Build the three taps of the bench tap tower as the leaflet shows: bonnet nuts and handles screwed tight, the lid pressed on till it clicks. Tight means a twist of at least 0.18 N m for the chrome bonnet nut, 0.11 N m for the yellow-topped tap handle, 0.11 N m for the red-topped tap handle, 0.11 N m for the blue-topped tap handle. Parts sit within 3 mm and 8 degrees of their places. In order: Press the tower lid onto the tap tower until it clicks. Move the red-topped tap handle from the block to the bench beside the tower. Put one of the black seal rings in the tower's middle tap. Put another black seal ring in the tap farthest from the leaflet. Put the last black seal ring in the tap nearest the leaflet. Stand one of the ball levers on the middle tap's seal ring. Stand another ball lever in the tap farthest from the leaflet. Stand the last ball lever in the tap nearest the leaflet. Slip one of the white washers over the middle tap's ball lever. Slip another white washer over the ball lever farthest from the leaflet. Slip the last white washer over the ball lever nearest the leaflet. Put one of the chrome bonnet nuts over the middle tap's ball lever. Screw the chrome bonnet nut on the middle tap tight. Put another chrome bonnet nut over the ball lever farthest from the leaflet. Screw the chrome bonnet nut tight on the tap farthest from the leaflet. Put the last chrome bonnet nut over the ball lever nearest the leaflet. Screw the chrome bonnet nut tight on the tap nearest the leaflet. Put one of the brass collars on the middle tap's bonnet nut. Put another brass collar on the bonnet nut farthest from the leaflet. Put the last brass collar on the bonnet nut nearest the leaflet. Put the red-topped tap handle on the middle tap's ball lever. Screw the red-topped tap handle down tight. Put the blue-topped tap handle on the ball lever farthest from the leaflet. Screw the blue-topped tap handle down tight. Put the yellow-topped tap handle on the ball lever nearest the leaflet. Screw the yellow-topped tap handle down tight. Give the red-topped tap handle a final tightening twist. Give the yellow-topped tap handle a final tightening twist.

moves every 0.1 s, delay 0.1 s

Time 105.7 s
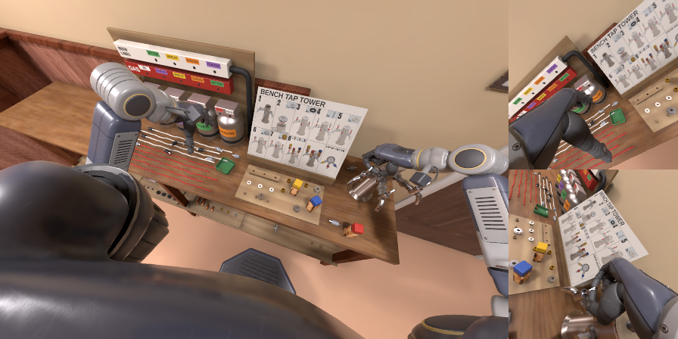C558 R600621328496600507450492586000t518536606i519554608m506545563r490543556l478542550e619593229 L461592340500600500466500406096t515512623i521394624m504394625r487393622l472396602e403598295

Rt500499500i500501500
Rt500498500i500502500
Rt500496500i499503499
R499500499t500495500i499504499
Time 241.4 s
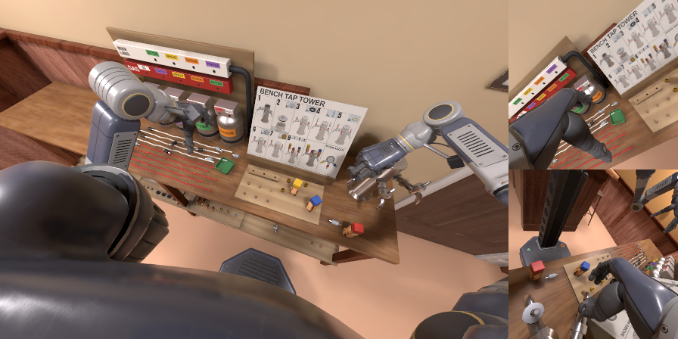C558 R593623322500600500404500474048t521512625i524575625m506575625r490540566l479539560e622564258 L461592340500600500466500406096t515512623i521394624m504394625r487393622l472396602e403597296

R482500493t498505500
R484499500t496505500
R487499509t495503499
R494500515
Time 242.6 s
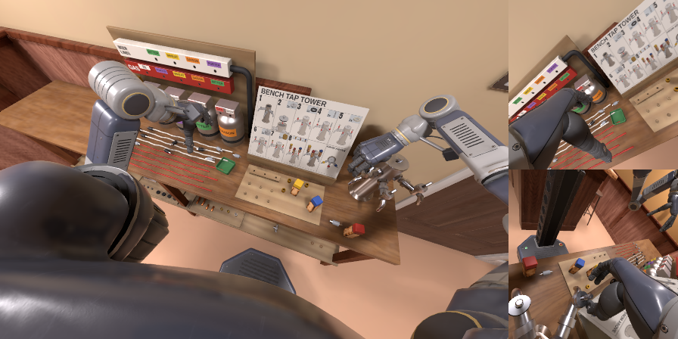C558 R596622326500600500404500473043t508517624i524575625m506575625r490540566l479539560e620564261 L461592340500600500466500406096t515512623i521394624m504394625r487393622l472396602e404597295

R501501482t511495501
R492500487t508501500
R487499492t501504500
R484499493t497506499e502499494
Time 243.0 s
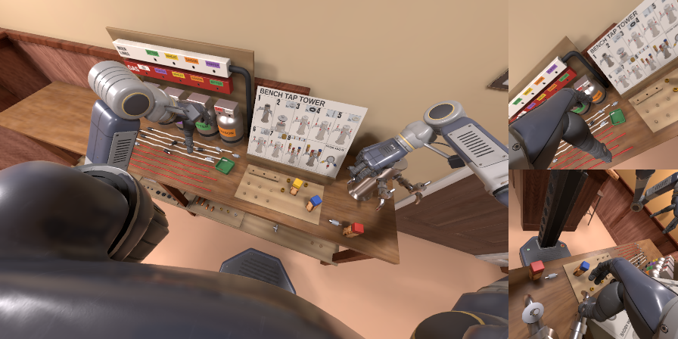C558 R593623322500600500404500474048t521512625i524575625m506575625r490540566l479539560e622565257 L461591340500600500466500406096t515512623i521394624m504394625r487393622l472396602e403597296

R482500493t494507499e502499494
R483500500t493507499e498501504
R486500509e494501512
R494499516t499501500e491499518
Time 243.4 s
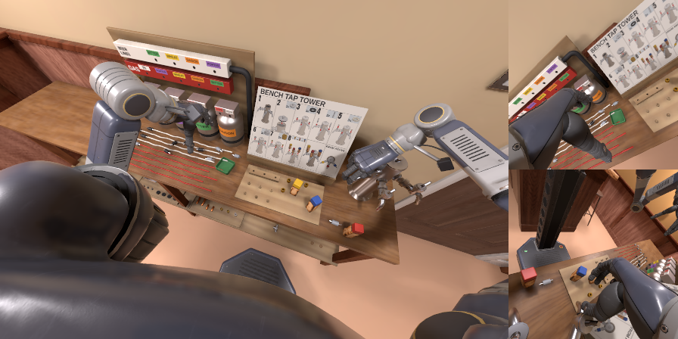C558 R586623322500600500404500474041t514519624i524575625m506575625r490540566l479539560e622565258 L461592340500600500466500406096t515512623i521394624m504394625r487393622l472396602e403597295

R502499517t501499500
R511500510
R517500502
R518499499t501498501
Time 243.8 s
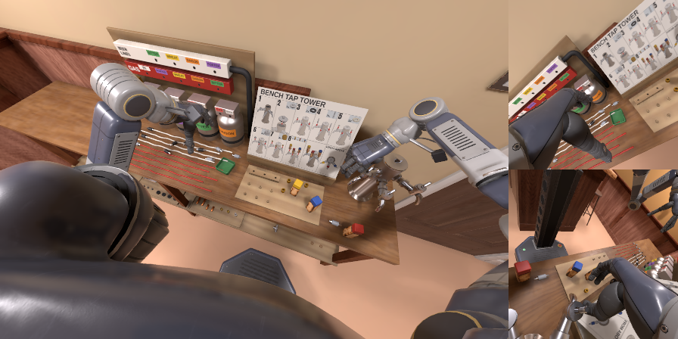C558 R590623327499600500404499473036t513524623i524575625m506575625r490540566l479539560e619565263 L461592340500600500466500406096t515512623i521394624m504394625r487393622l472396602e404598295

R518500499
R517500495t505490502
R517501491t507488502
R519503492t510489502
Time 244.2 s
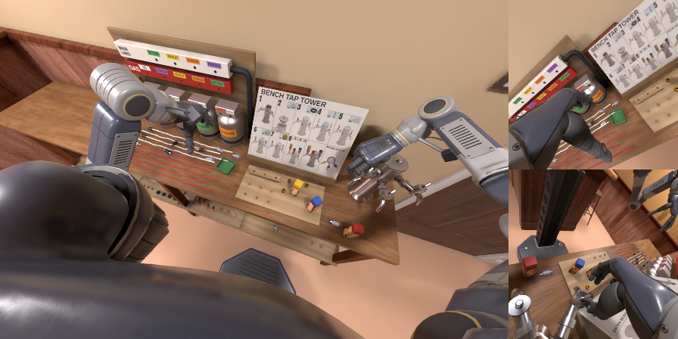C558 R596623326500600500404500473042t509518624i524575625m506575625r490540566l479539560e620565262 L461593340500600500466500406096t515512623i521394624m504394625r487393622l472396602e404598294

R518503496t511495501e499499502
R510502500t502501500e498496503
Rt498504499e498498504
R499500500t496504499
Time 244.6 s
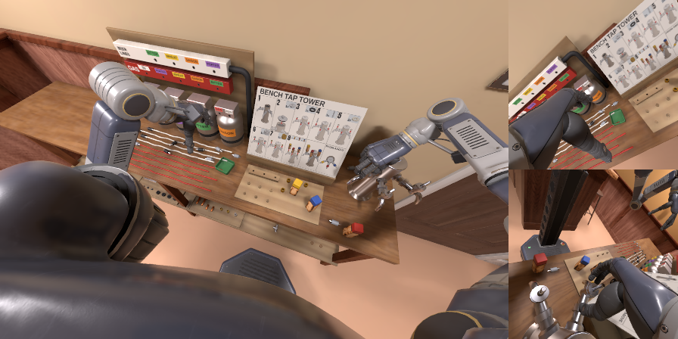C558 R600624327500600500404500474045t518515625i524575625m506575625r490540566l479539560e619564263 L461592340500600500466500406096t515512623i521394624m504394625r487393622l472396602e403597295

R499500499
Rt499501500
hold
Rt500504500i500496500m500496500
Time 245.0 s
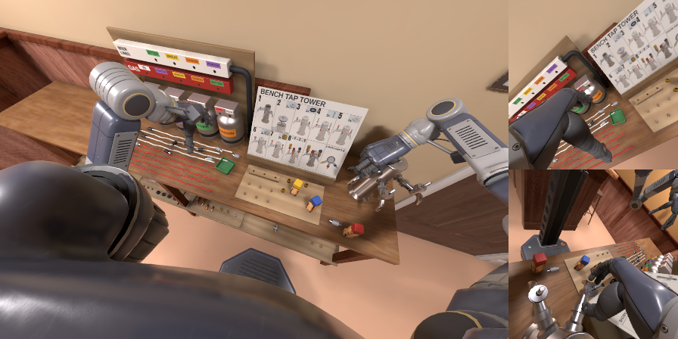C558 R600624326500600500404500474042t515518624i524575625m506575625r490540566l479539560e619564263 L461592340500600500466500406096t515512623i521394624m504394625r487393622l472396602e403597295

Rt500512500i500488500m500489500
Ri500488500m500489500
Rt500510500i500494500m500495500
Rt500501499i499498499m500499499
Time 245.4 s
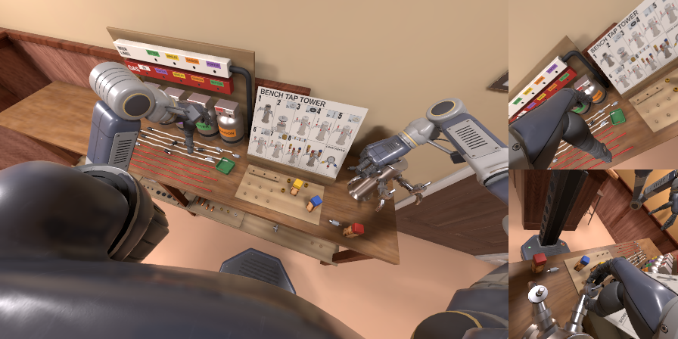C558 R600624326500600500404500474025t515527625i525567626m506567626r490540566l479539560e620564263 L461592340500600500466500406096t515512623i521394624m504394625r487393622l472396602e403597295

Rt501515495i498492497m500493496r500500498l500500498
Rt503529488i497484494m500485493r500500497
Rt504533485i497480493m499482492r500500497l501500497
R500499499501503500500r500500497
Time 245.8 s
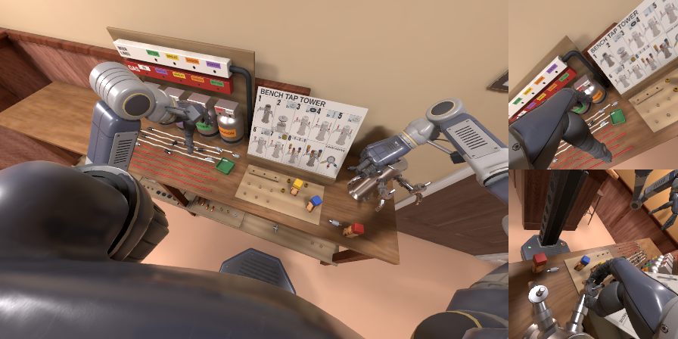C558 R600624326500600500404500474021t516531623i524566625m506568625r490540564l479539557e619564263 L461592340500600500466500406096t515512623i521394624m504394625r487393622l472396602e403597295

R500499500501517500500t503533485i497479493m499479492r500500497l501501498
R500499500500532500500r500500497l501500498
R500499500500543500500r500500497l500500498e516504459
R501499500501549500500
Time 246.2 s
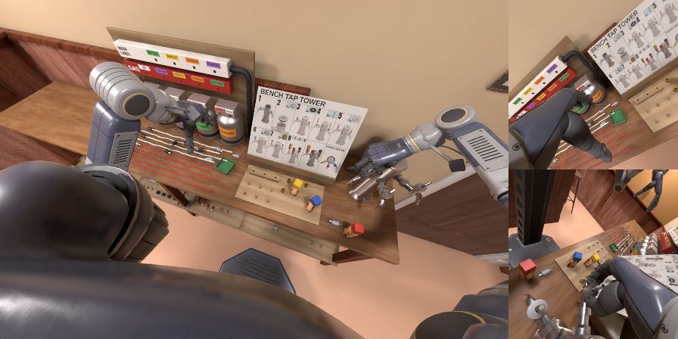C558 R600624326500600499401500515020t516531623i524565625m505567625r490540560l479540555e625566251 L461592340500600500466500406096t515512623i521394624m504394625r487393622l472396602e403598295

R501499500501552500500t502531486i497482493m500482492r500501497l500500498e513498452
R502499501501552500500t501529488i497483494m500483493l500501498
R502499501501546500500t501528488m500484493l500501498e507478467
R502499501501541500500t501527489i497484495r500501499e505464480
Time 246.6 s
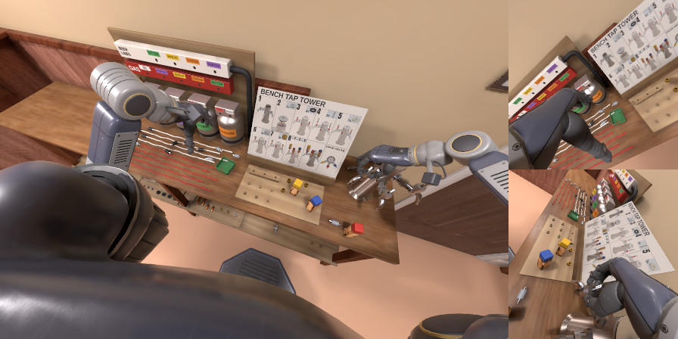C558 R600624326500600499437500578021t516530624i524565625m505566625r490541558l478541552e629562233 L462592341500600500466500406096t515512623i521394624m504394625r487393622l472396602e404598296

R503499501501537500500t500526490i497485495m500485494r500501499l500501499
R503499501501532500500
R503499501501529499500r499501499l500501499
R503499500500527499500m500486494r499501499e497477508
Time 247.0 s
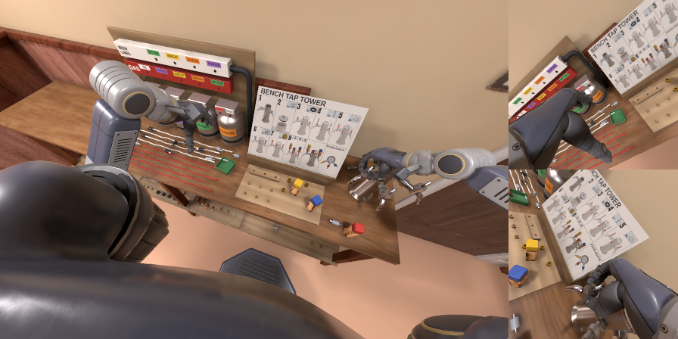C558 R600624326500600500482500598021t516529624i524565625m506566625r490542556l478542551e629545232 L462592341500600500466500406096t515512623i521394624m504394625r487393622l472396602e404597296

R503499499500528500500e501506501
R503500500500533500500e504534499
R504499500501537500500t504526490i498487496r500501500e502541506 Le500500500
R505499499501542499500
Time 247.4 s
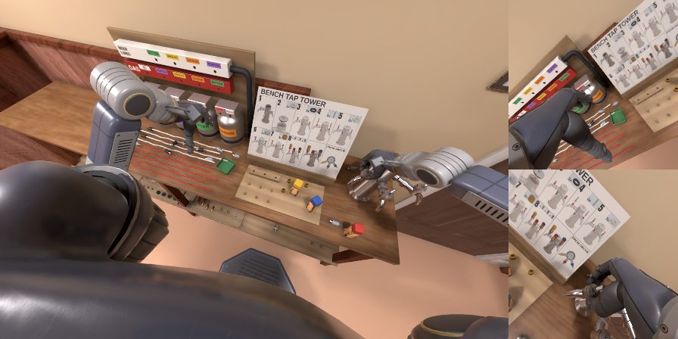C558 R599624326499600500529501596020t510530623i524564625m506566625r490542556l478542551e629555233 L462592340500600500466500406096t515512623i521394624m504394625r487393622l472396602e403597295

R504499500500548499500t508526491
R503499500500552499500e489514547
R503499499500553499500t512525491i497489496m499487495e484509552
R504499498499553499500t515524491e481505551
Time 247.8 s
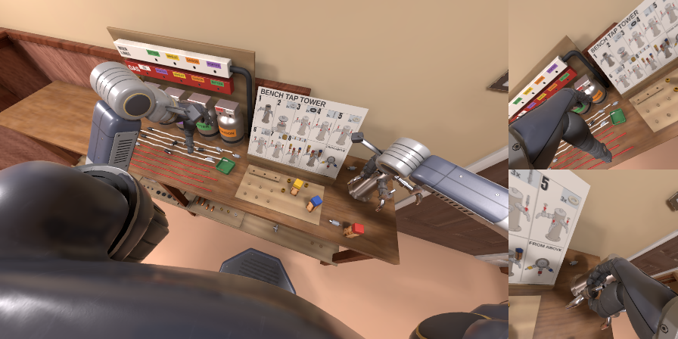C558 R600625326499600500586500551018t505530623i525563625m506563624r490543556l478542551e625562250 L461592340500600500466500406096t515512623i521394624m504394625r487393622l472396602e404597295

R501499499499553500500t516523492m500493497e477507549
R499499502500548499500t517521493m501498500e478499542
R498499504500539499500m501502501e480484536
R499498506500526499500t511519495i498488497m500496500e486481524
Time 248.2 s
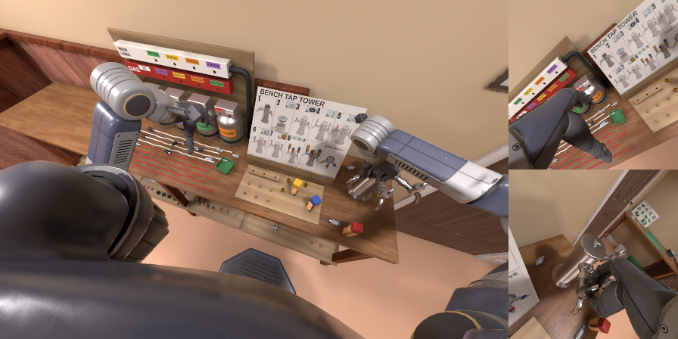C558 R600625326500600499599500484010t505535621i524563625m506558622r490543556l478542551e617560269 L462592341500600500466500406096t515512623i521394624m504394625r487393622l472396602e403597296

R500497506501512500500t511516496e493490511
Rt513513497
Rt514508499i499491497m500498499
Rt514504500i499493498m500501500
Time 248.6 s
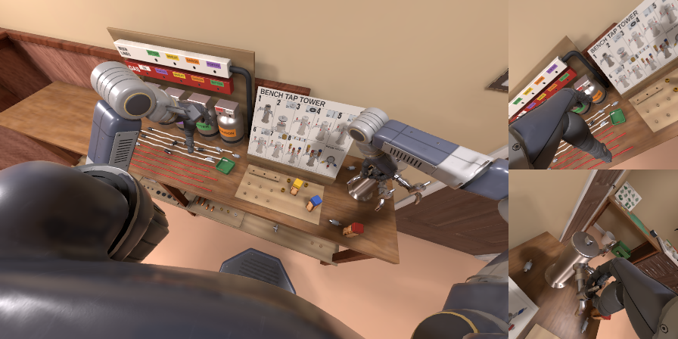C558 R600625326500600499597500474006t501537621i524561625m506556623r490543556l478542551e616558270 L461592341500600500466500406096t515512623i521394624m504394625r487393622l472396602e403597296

Rt512503501i499495499m500502501l500500501
Rt513495503i499502500m500508502r500498504e498495503
R499497505t512487503i500509500m500514502r500497508l501499504e497489505
Rt513484503i500511500m500514501r500498506l501498505e497490505
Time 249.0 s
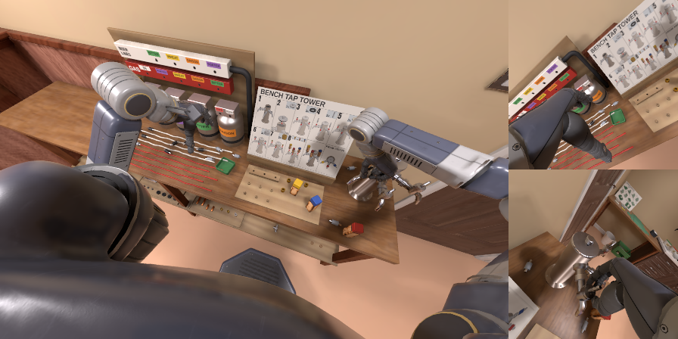C558 R600624326500600500597500474020t504529623i524565625m506565625r490541560l478542553e615556271 L462592341500600500466500406096t515512623i521394624m504394625r487393622l472396602e403598296

R500497503t512488502i500510500
R500497499t508493500i500505500r500500502
R500495497t502498500i500501500r500500502l500500502
R500494497t500501500r500500502
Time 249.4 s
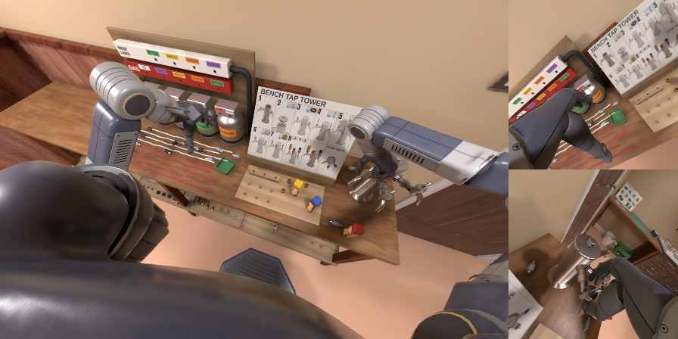C558 R600623326500600500597500474041t517518624i524574625m506574625r490540564l478540557e615554270 L461592340500600500466500406096t515512623i521394624m504394625r487393622l472396602e403597295

Rt498502500r500500502l500500502
hold
hold
Rl501499501
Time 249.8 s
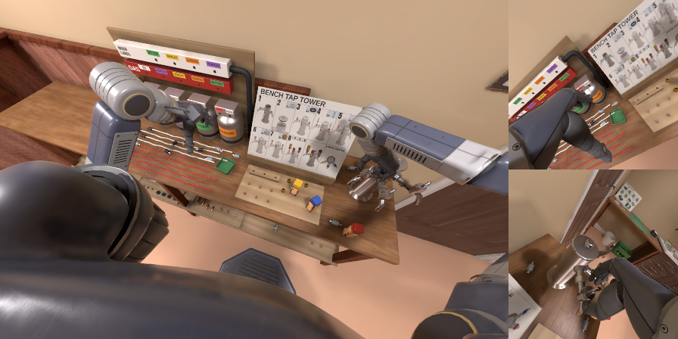C558 R600622326500600500597500474039t515520624i524574625m506574625r490540566l478540559e615554270 L461592340500600500466500406096t515512623i521394624m504394625r487393622l472396602e403597295

R500499499
R500495499t500505500i500495500m500496500e499492501
R500488499e497483503
R499479499t500505500i500495500m500496500e495472503
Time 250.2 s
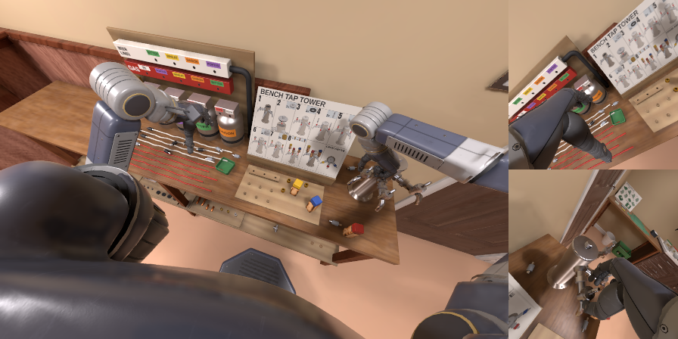C558 R600620327500600500597500474032t515523624i524570626m506571625r490540566l479539559e615550271 L461592340500600500466500406096t515512623i521394624m504394625r487393622l472396602e403598295

R498469499t500504499e494466501
R492468501500499500500t501512497i499493498m500494498r500500498l500500498e491468503
R482478505500497500500t500503500i500498500m500499500r500500499l501500500e486474509
R471495509500496500500t500508499i500496499m500496499r500500498l500500499e482491518
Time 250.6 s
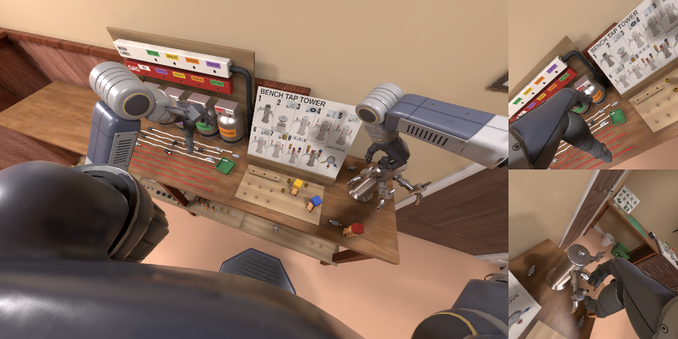C558 R596608328500600500597500476018t516532623i523564625m506566624r490540565l479539558e611537272 L461592340500600500466500406096t515512623i521394624m504394625r487393622l472396602e403597295

R461513514500495500500t499494502i501504501m500502501r500500501l500500501e478507526
R456528516500493500500e475518530
R457539515500491500500e473526530
R462547512500490500500i500501500e474530526
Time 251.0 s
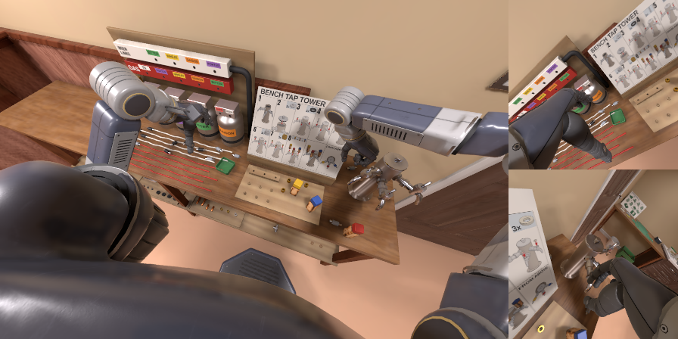C558 R578619335500600500599500486026t515527625i524568625m506568625r490540566l479539559e600543284 L461592340500600500466500406096t515512623i521394624m504394625r487393622l472396602e403597295

R467552510500490500500e475531521
R473555508501490500500e478539516 Le500499501
R479558506501490501500e482542510
R485557504501492501500e482537507
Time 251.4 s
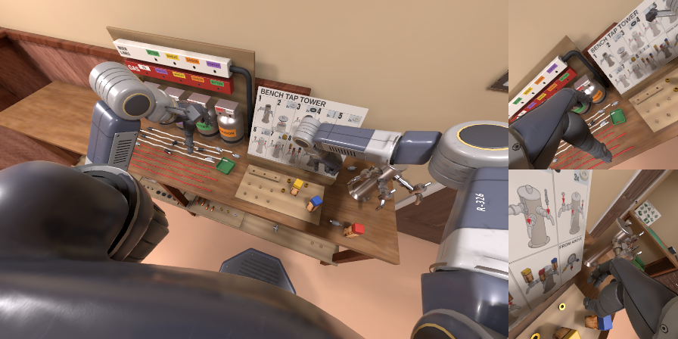C558 R566644339500600500600500501027t515526625i524568625m506568625r490540566l479539559e590559292 L461592340500600500466500406096t515512623i521394624m504394625r487393622l472396602e403597295

R491552502501494500500e482531505
R496541500501495500500
R499526499
R500513499500499500500
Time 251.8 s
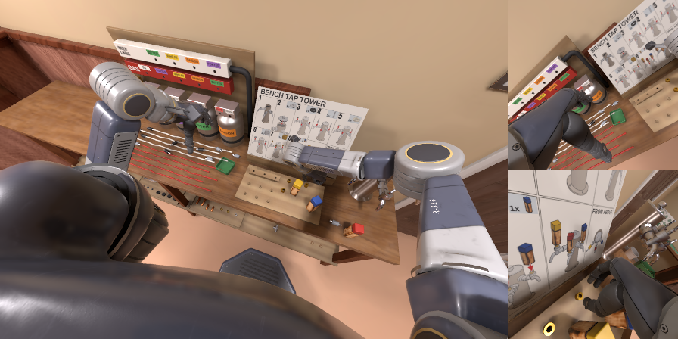C558 R563662340500600500600500509027t515526625i524568625m506568625r490540566l479539559e585570293 L461592340500600500466500406096t515512623i521394624m504394625r487393622l472396602e403597295

R501505499
hold
hold
hold
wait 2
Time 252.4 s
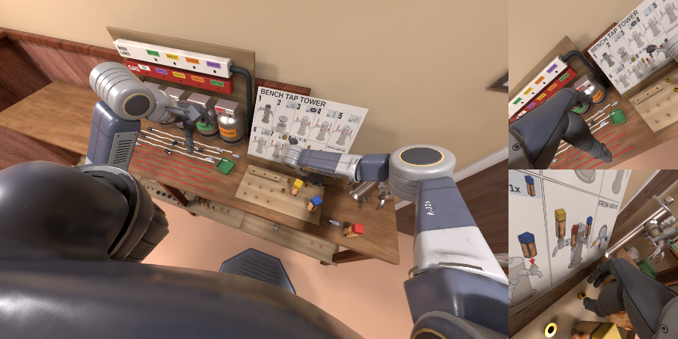C558 R563664340500600500600500509027t515526625i524568625m506568625r490540566l479539559e584571293 L461592340500600500466500406096t515512623i521394624m504394625r487393622l472396602e403597295

R501499499
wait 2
R500508499
R500517499
R500518498
R500515498
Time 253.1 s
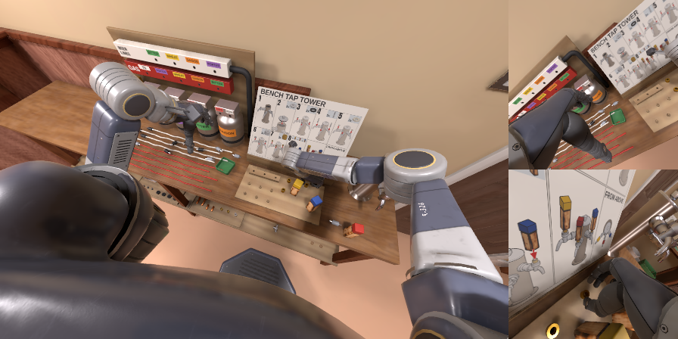C558 R563669340500600500600500509027t515526625i524568625m506568625r490540566l479539559e582575293 L461592340500600500466500406096t515512623i521394624m504394625r487393622l472396602e403597295

R501511498e494505501
R501507498
R500503499
hold
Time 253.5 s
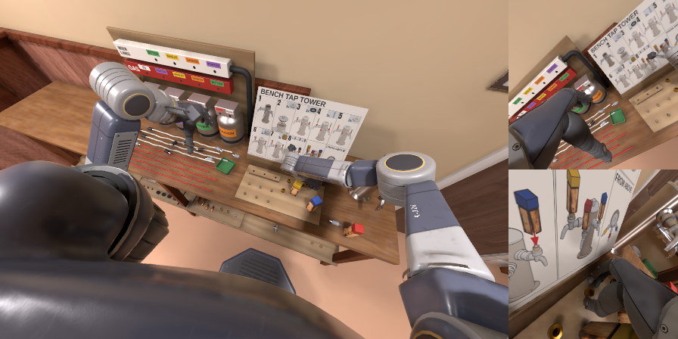C558 R563673340500600500600500509027t515526625i524568625m506568625r490540566l479539559e581577293 L461592340500600500466500406096t515512623i521394624m504394625r487393622l472396602e403597295

hold
R501499499
Rt500506499i500496500m500497500
Ri500495500m500496500
Rt500506500i500495500m500496500
Ri500495500m500496500
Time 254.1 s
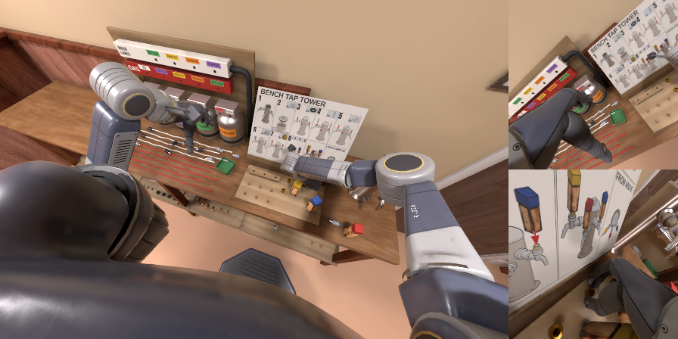C558 R563673340500600500600500509019t515531624i524564625m506565625r490540566l479539559e581577293 L461592340500600500466500406096t515512623i521394624m504394625r487393622l472396602e403597295

Rt500503500i500495500m500496500
Rt500504500i500495500m500496500
Rt500505500i500495500m500496500
Rt500499500i499499500m500498500
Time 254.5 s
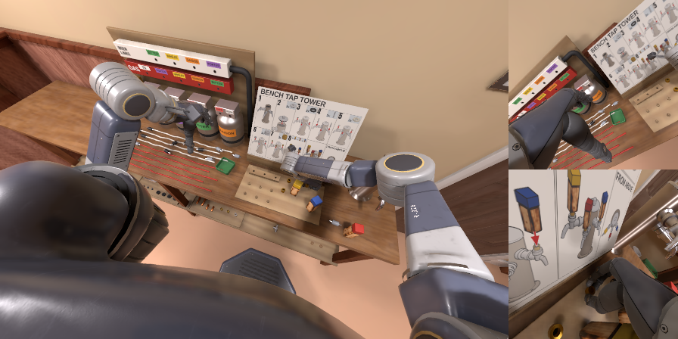C558 R563673340500600500600500509011t515533625i524559626m506561625r490540566l479539559e581577293 L461592340500600500466500406096t515512623i521394624m504394625r487393622l472396602e403597295

Rt501504498i499498499m500499499
Rt501509497i499496498m500497498r500500497l500500498
R500498499t501513496i499495498m500496498l501500497
R500491499i499494498r500500497
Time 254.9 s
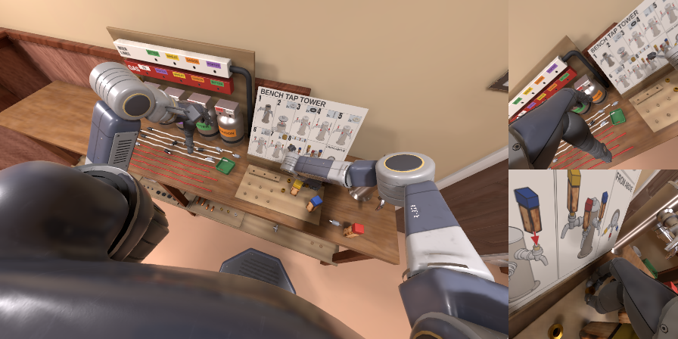C558 R563673340500600500600500509010t515534624i524558625m506560625r490540565l479539558e581577293 L461592340500600500466500406096t515512623i521394624m504394625r487393622l472396602e403597295

R501480499m500495498r500500497l501501497
R502464498501499500500t501510497r500500497
R503449497r500500497l500500498e519468499
R506438496500498500500r500500497l500500498e520459498
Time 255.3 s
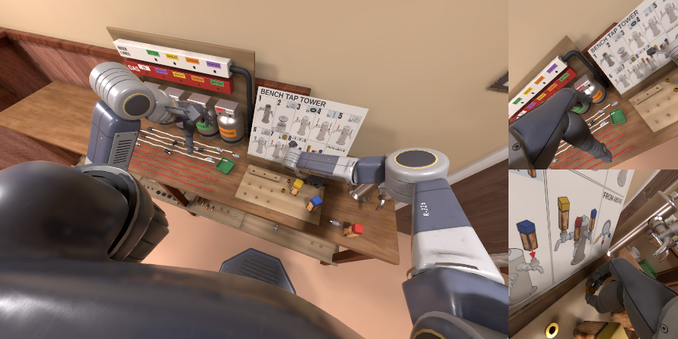C558 R563661340500600501600500510009t515535624i524558625m506560625r490540561l479540555e587568293 L461592340500600500466500406096t515512623i521394624m504394625r487393622l472396602e403597295

R510433494e523456493
R516433490499498501500r500501497l500501498e528456485
R522435487499497501500e530457479
R530439483500496500500e531459472
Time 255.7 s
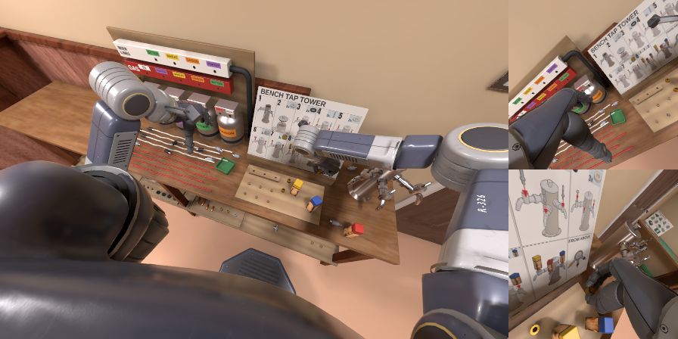C558 R568632337500600500599500513009t515535624i524558625m506560625r490540558l479540552e599548286 L461592340500600500466500406096t515512623i521394624m504394625r487393622l472396602e403597295

R538445479500497500500r500501499l500501499e533462464
R546455474499497500500e535467455
R552466470499497500500e537480447
R557480467500497500500r499502499e541507440
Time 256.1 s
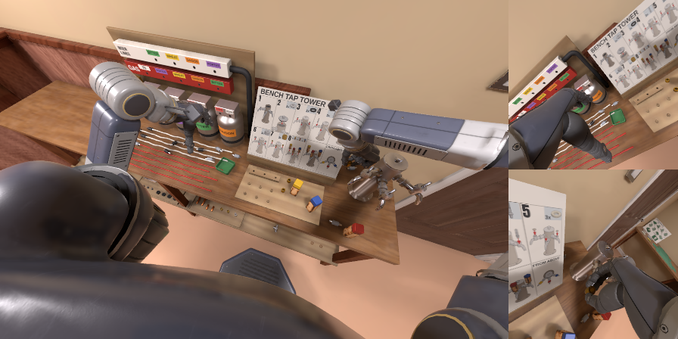C558 R586610327500600500598500518009t515535624i524558625m506560625r490541557l478542551e614534266 L461592340500600500466500406096t515512623i521394624m504394625r487393622l472396602e403597295

R560492467500498500500e539525437
R556505469500498500500e528522441
R548514473
R531515482500499499500
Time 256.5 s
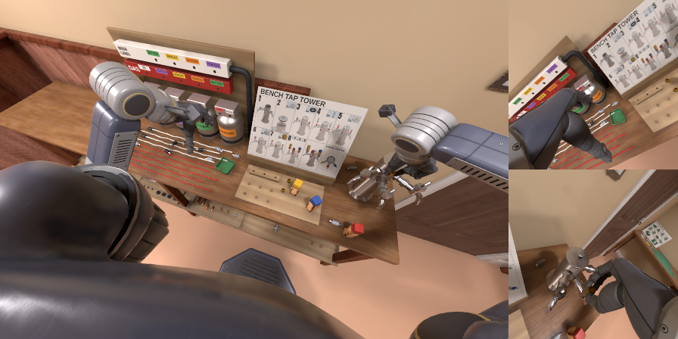C558 R610609313499600500598501522009t515535624i524558625m506560625r490543556l478542551e627542241 L461592340500600500466500406096t515512623i521394624m504394625r487393622l472396602e403597295

R515513490
R505508496
hold
hold
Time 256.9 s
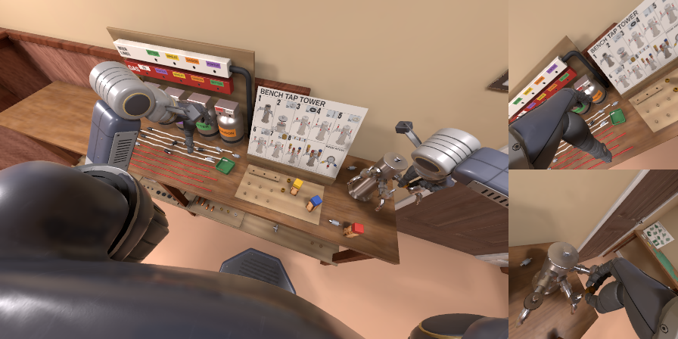C558 R617613310500600500597500523009t515535624i524558625m506560625r490543556l478542551e628544236 L461592340500600500466500406096t515512623i521394624m504394625r487393622l472396602e403597295

hold
hold
hold
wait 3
R497505499501500499500
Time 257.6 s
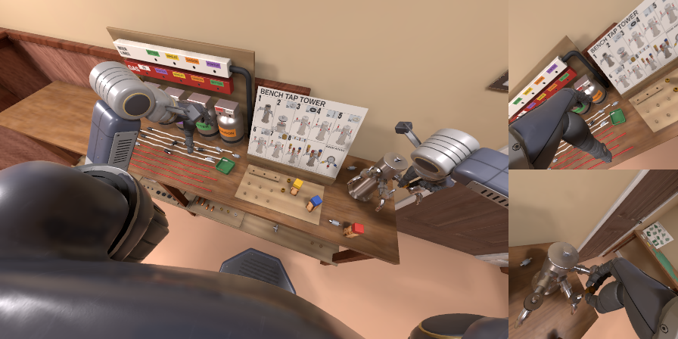C558 R617613310500600500597500522009t515535624i524558625m506560625r490543556l478542551e628544237 L461592340500600500466500406096t515512623i521394624m504394625r487393622l472396602e403597295

R495511499
R495511499501500499500
R497508499
R499508499500500499500
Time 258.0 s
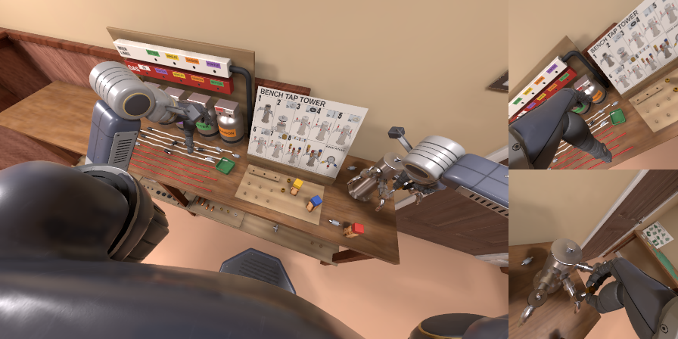C558 R615618310502600501597498522009t515535624i524558625m506560625r490543556l478542551e628547238 L461592340500600500466500406096t515512623i521394624m504394625r487393622l472396602e403597295

R499510498
R500510498e500504503
R500509499e500501503
R500509499
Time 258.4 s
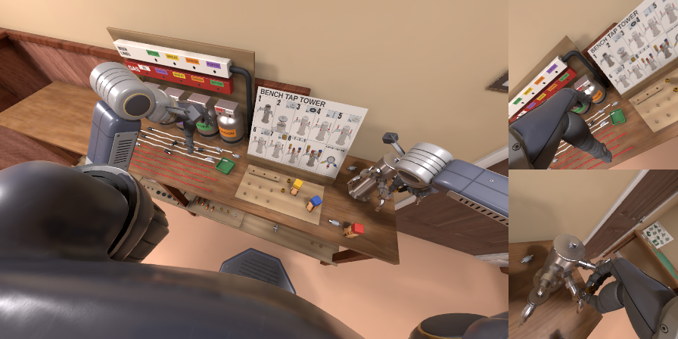C558 R615623310502600501597498522009t515535624i524558625m506560625r490543556l478542551e628549239 L461592340500600500466500406096t515512623i521394624m504394625r487393622l472396602e403598295

R499509499
R499507499
R500506499
R500505499
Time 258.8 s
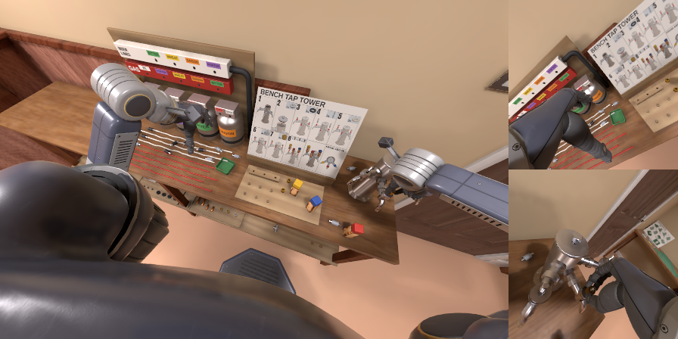C558 R615627310502600501597498522009t515535624i524558625m506560625r490543556l478542551e628551240 L461592340500600500466500406096t515512623i521394624m504394625r487393622l472396602e403598295

R499504499
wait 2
R500499499
hold
Rt501508498i499496499m500496499
Rt500503499i500499499m500499499
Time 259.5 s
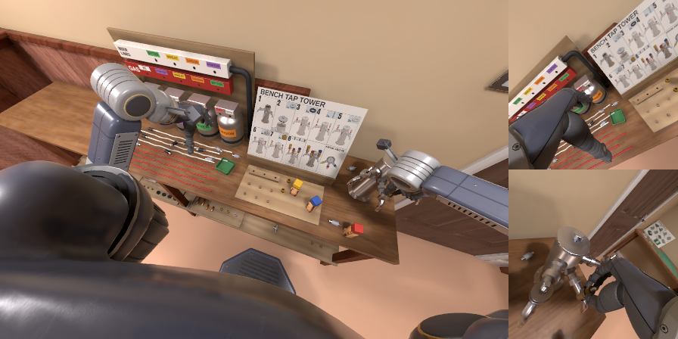C558 R615628310502600501597498522009t515535624i524558625m506560625r490543556l478542551e628552240 L461592340500600500466500406096t515512623i521394624m504394625r487393622l472396602e403598295

Rt500499500i500501500m500501500
Rt500498500i500502500m500502500
Rt500497500i500503500m500503500
Rt500496500i500504500m500504500
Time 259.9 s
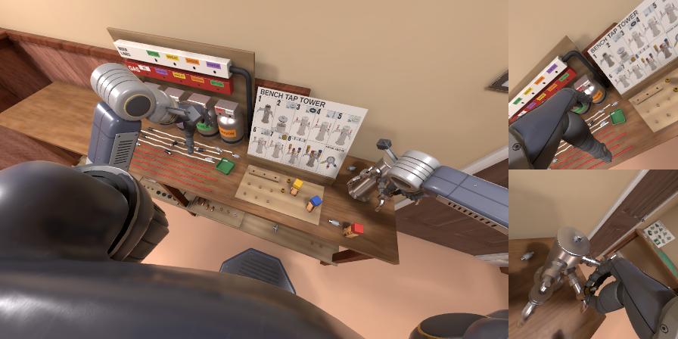C558 R615628310502600501597498522013t515533624i524560625m506562625r490543556l478542551e628552240 L461592340500600500466500406096t515512623i521394624m504394625r487393622l472396602e403598295

Rt500493500i500508500m500507500r500498504l501498502
Rm500505500r500499504l501498505
Rt501496500r500498507l500499504
Rl500499502
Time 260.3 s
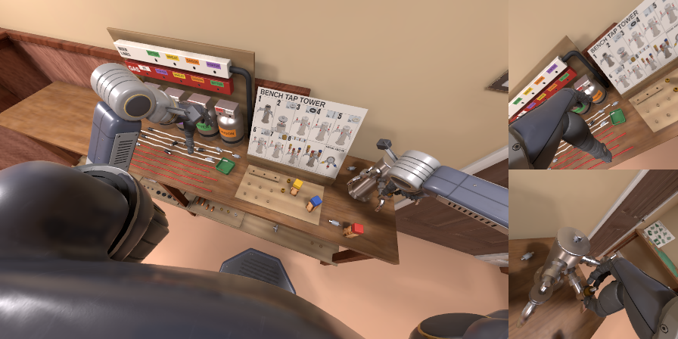C558 R615628310502600501597498522026t514526624i524568625m506568625r490541560l479540554e628552240 L461592340500600500466500406096t515512623i521394624m504394625r487393622l472396602e403598295

Rt500499500i499501500r500501503l500500502
Rt500499500r500500502
Rr500500502
Rl500500502
Rr500500501
